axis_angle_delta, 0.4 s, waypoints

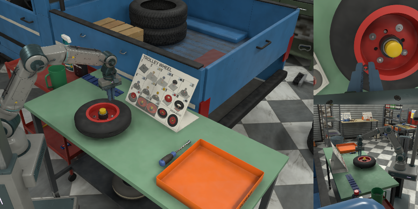R 228 -494 1030, 1 0 -100, -47 88 0, 9. Base. Camera -1163 -579 1939, 82 -9 -57, -10 -99 1

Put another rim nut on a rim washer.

position: -4.5 0.0 -3.3; rotation: 0.00 0.03 1.00 20.9; gripper: 0.0
base: 0.0 0.0 0.0
